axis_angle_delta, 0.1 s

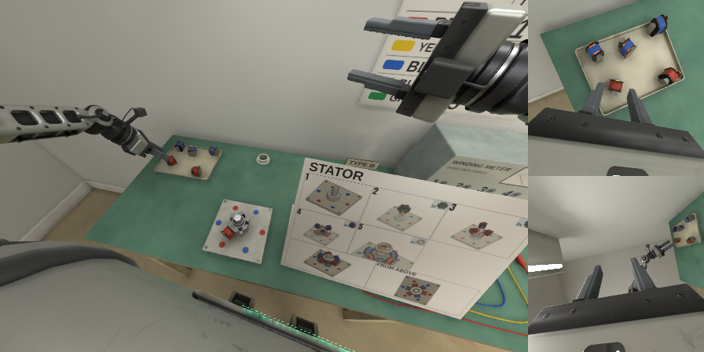R 436 -24 1218, 34 94 0, 0 0 -100, 50. L 447 525 851, 41 -23 -88, -49 -87 0, 42. Base. Head 18 51. Camera 112 23 1303, 60 19 -78, 31 -95 0

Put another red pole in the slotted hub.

right position: 0.0 0.0 0.0
left position: 0.0 0.0 -0.2; rotation: 0.94 -0.35 0.02 0.1
base: 0.0 0.0 0.0
